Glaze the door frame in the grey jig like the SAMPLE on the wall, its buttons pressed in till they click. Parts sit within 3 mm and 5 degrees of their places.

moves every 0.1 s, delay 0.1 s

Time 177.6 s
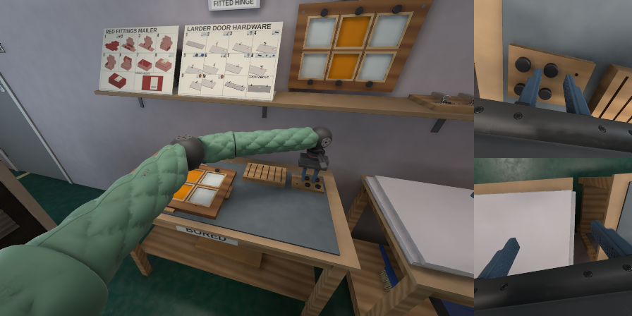C532 R645571323500600500401500511110e690558213 L577629408500600500404500527033e454570374 E506532

hold
hold
L499505500
L499511500
L499512499
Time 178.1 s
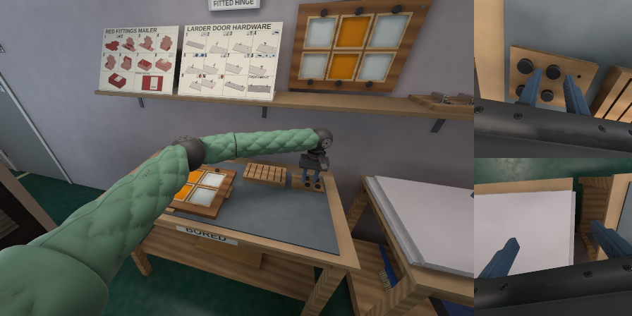C532 R645571323500600500401500511110e690558213 L577630408500600500404500527033e455571374 E506532

L499508499
L499503499500500500500
L499500499
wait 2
L499498499500500500466
hold
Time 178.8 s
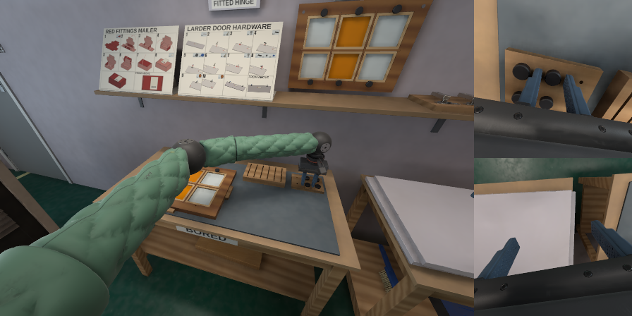C532 R645571323500600500401500511110e690558213 L577634408500600500404500527033e455573374 E506532

hold
hold
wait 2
L499494500
L499485500
L492478501
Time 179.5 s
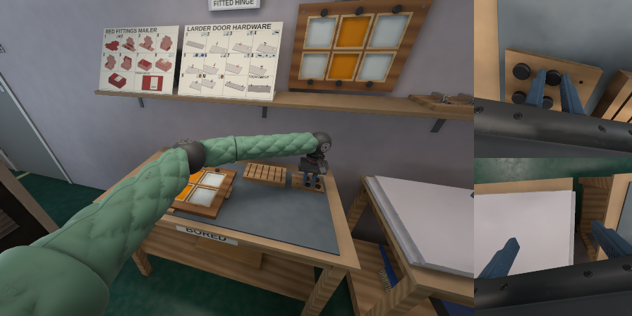C532 R645571323500600500401500511110e690558213 L577633408500600500404500527022e455573374 E506532

L480476504500500499500e486490503
L465481508500500498500e470493504
L454490511499500498500e461500503
L448497513499500498500e455505501
L446499513499500498500e456505500
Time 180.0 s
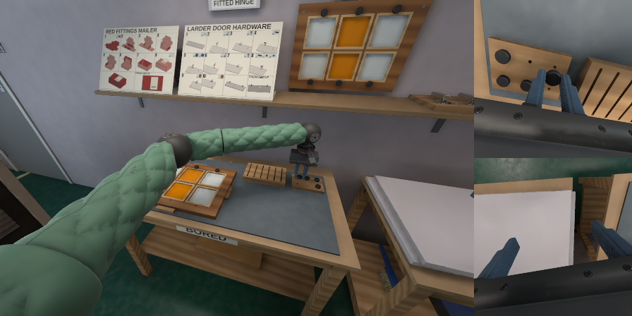C532 R645571323500600500401500511110e690558213 L561625412503600500404502527022e436569376 E506532

L448498512499500498500e457504498
L448498513499500498500
L447498513499500498500
L446499513499500497500
L447499513e458504491
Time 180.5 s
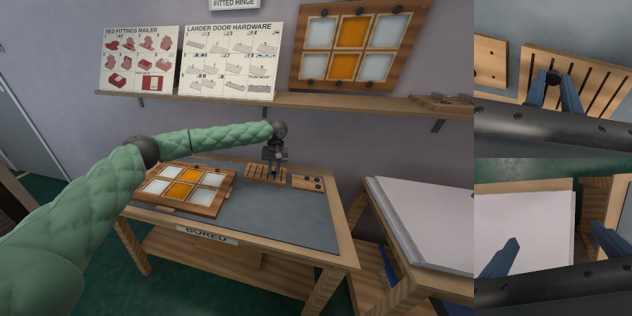C532 R646571323500600500401500511110e690558213 L536625419506600499404506527022e415570374 E506532

L446499513499500498500e460503490
L447498512499500498500e462503489
L447499513499500498500e463502488
L447499514499500498500
L448498513499500498500
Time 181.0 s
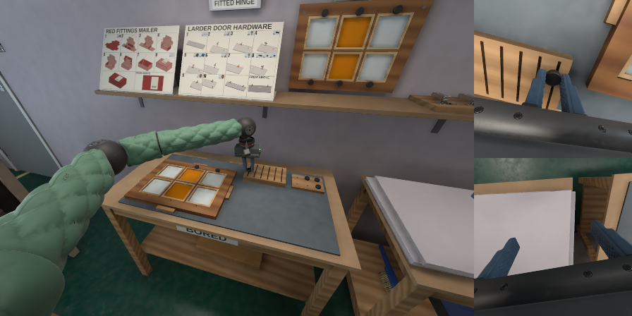C532 R646571323500600500401500511110e691558213 L508625426511599497404511527022e391571368 E506532

L447498513500500498500
L447498513500500498500e469502485
L446499512499500498500e471501485
L446499513499500497500e471500484
L448500513
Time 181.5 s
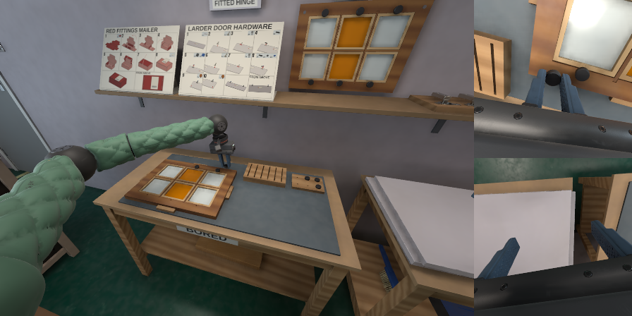C532 R646571323500600500401500511110e691558212 L480625434515599496405515527022e371572359 E506532

L446499513499500498500
L447498513499500498500
L446498513500500498500e479501485
L446499513500500498500e482500487
L447499513500500497500e484500488
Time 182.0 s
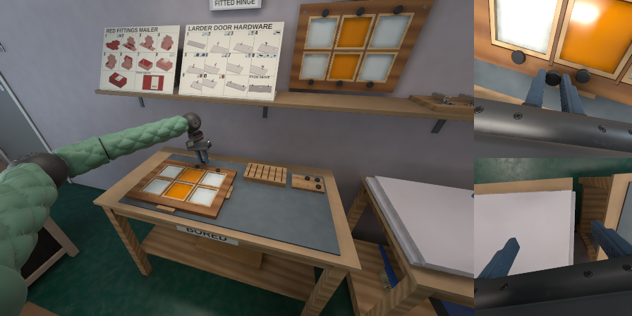C532 R646571323500600500401500511110e691558212 L452625441519598495406520527022e357572350 E506532

L447499513499500498500e486502488
L448498513499500498500e490501492
L450500512500500498500e491500493
L455502511500499498500
L467505507
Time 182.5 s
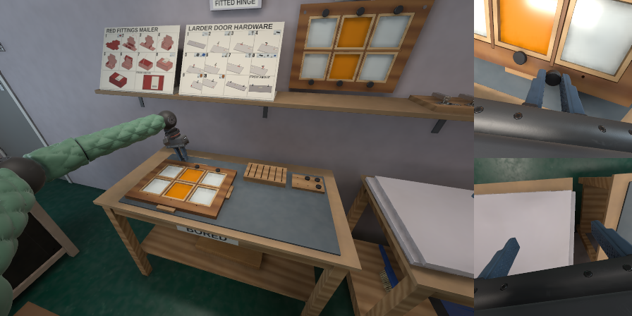C532 R647571323500600500401500511110e691558212 L425625448524597493407524527022e348571343 E506532

L481510504
L493510501500500500500
L498505500
hold
hold
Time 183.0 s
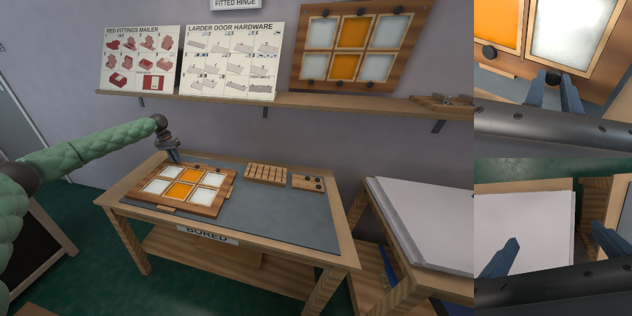C532 R647571323500600500401500511110e691559212 L416629451525597493407526526022e346573341 E506532

L499500499
L499502499501501499500
L499504499
L498502500
L498500500500500501500
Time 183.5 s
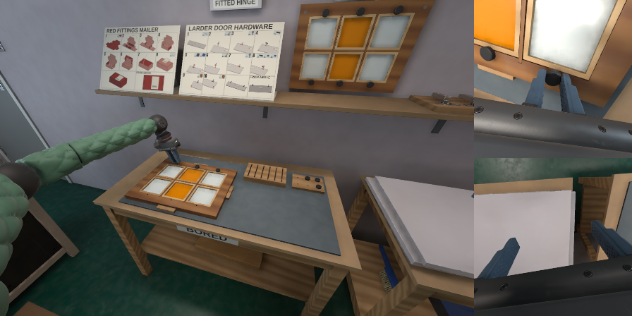C532 R647571323500600500401500511110e691559212 L416630451525597494407526527022e346573341 E506532

L499500500502499507500
L500500499504499513500
L501501499504500513500
L501502499504500512500
L500504499503500511500
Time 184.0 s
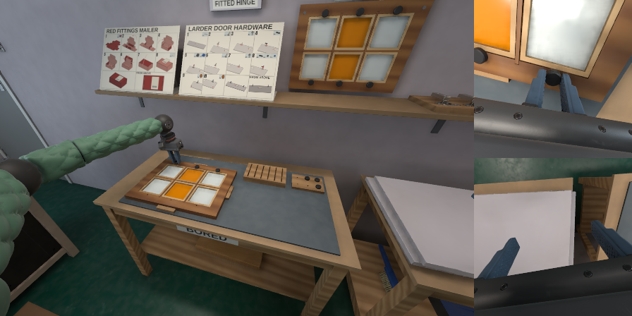C532 R647571323500600500401500511110e691559213 L416630451509600499404509527022e347571342 E506532

L500505499502500507500
L500504499e506498506
L499504499e505499505
L499505499500500500500e505503504
hold
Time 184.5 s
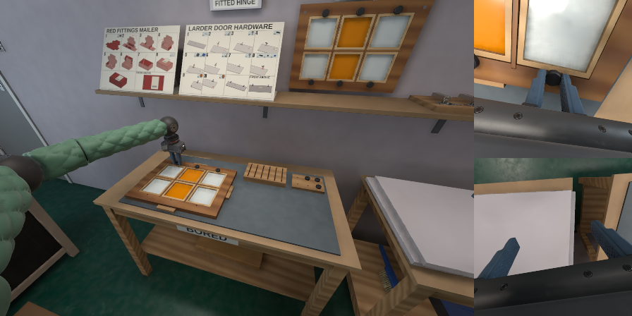C532 R646571323500600500401500511110e691558213 L416632451501600501404500527022e348569344 E506532

L499504499
L499502499
L499499499
hold
hold
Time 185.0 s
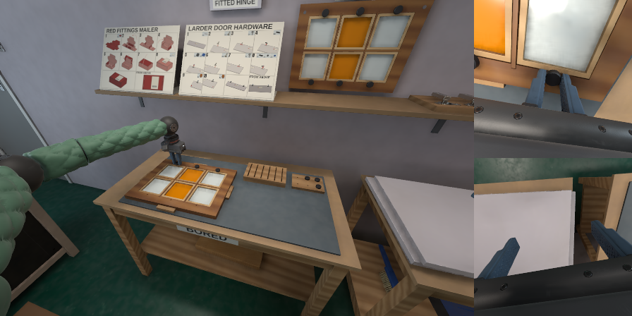C532 R646571323500600500401500511110e691558213 L416632451501600501404500527022e348569344 E506532

L499498499
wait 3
L499498499500500500511
hold
hold
L500499499
hold
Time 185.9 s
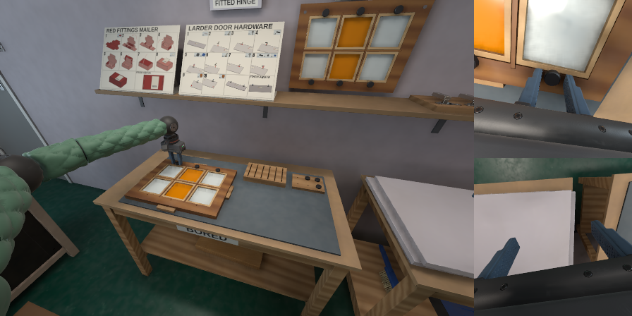C532 R647571323500600500401500511110e691558212 L416632451500600501404500527033e348569343 E506532

L500494499
L500485499
L506478494
L516477485
L528482477
L536491470e503498503
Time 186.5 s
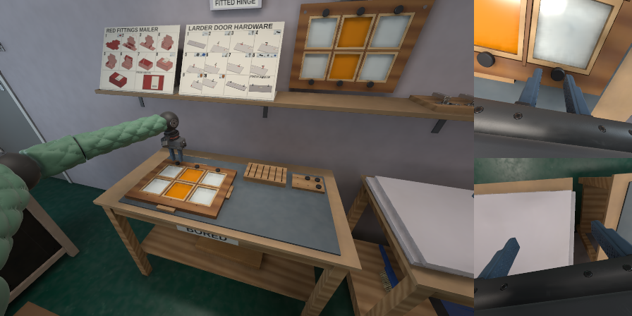C532 R647571323500600500401500511110e691558212 L420625448500600501404500527033e347567343 E506532

L540497466
L541498465
L542499465
L541499465
L541499466e511502509
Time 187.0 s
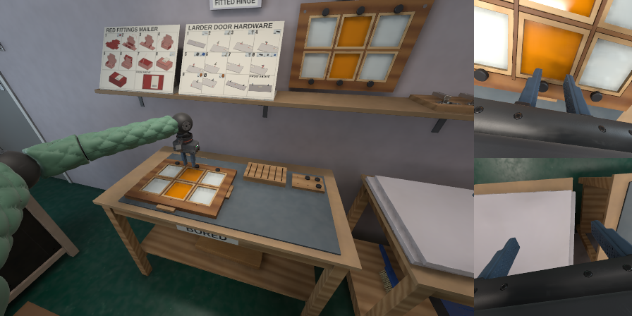C532 R646571323500600500401500511110e691558213 L441622431500600502404500527033e348567344 E506532

L542498465e515500512
L543498468
L545499470
L547500475499500500500
L550499479e533503523
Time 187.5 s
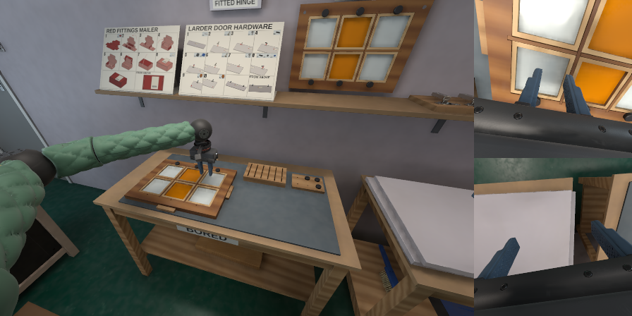C532 R646571323500600500401500511110e691558213 L466622412500600501404500527033e358569351 E506532

L551499485
L551499490
L553500495
L552500500e549505524
L553500504e551502523
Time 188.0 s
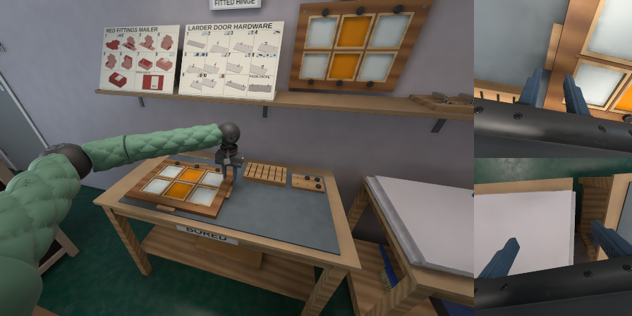C532 R646571323500600500401500511110e691558213 L491623407500600500404500527033e374570361 E506532

L553500508e552502521
L552500510e554504519
L552500511e555502517
L553500511
L551500510
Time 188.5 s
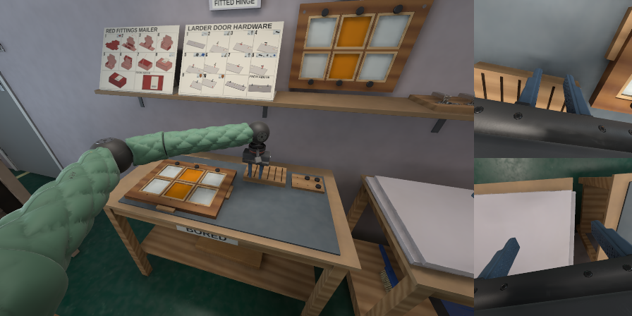C532 R646571323500600500401500511110e691558213 L520624411500600500404500527033e400570371 E506532

L552500510
L551500510e556502507
L552500510e559501505
L551500511e561500503
L553501510e563501500
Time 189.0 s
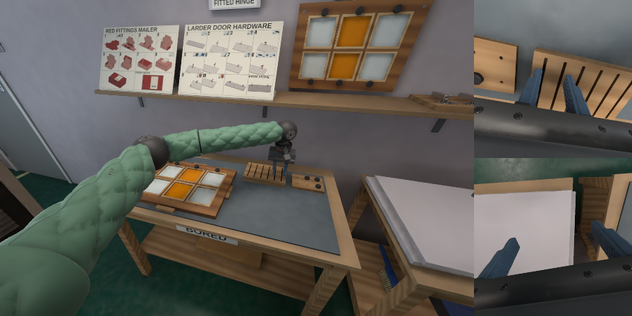C532 R646571323500600500401500511110e690558213 L550625417500600500404500527033e434570376 E506532

L551501509e561502497
L548502506e560502495
L542505501e552504493
L532505498
L521504497
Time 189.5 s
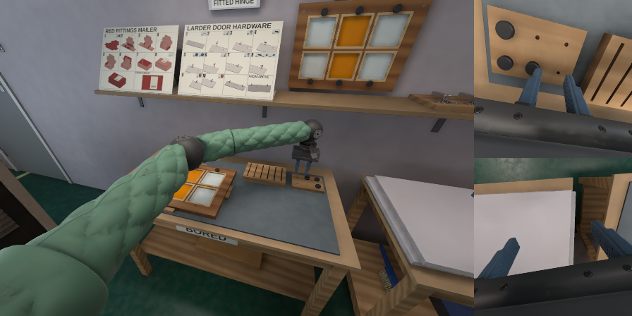C532 R645571323500600500401500511110e690558213 L574627421500600500404500527033e456570374 E506532

L512502498
hold
hold
hold
L499499499
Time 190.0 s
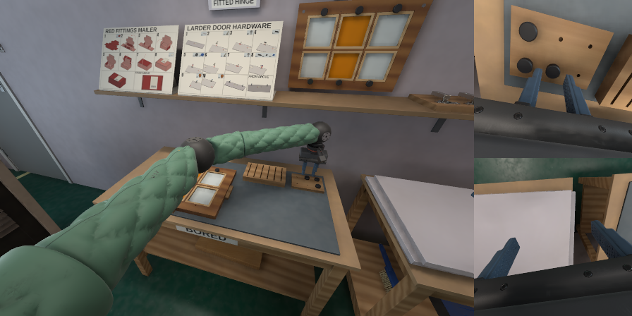C532 R645571323500600500401500511110e690558213 L580629420500600500404500527033e462571373 E506532

L499504498
L499510498499500500500
L499511499
L499508499
hold
